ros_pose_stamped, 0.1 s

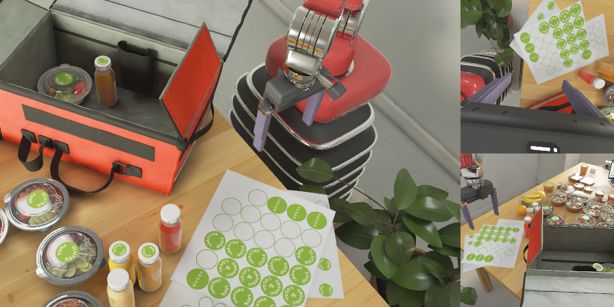R 303 -456 291, 0 0 -100, 0 -100 0, 128. Camera 774 -1042 1154, -44 41 -79, 58 81 10
pose: {position: {x: 0.3028, y: -0.4558, z: 0.2908}, orientation: {x: 1.000, y: 0.000, z: 0.000, w: 0.000}}
gripper: {position: 0.1280}

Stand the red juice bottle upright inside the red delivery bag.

idle: true
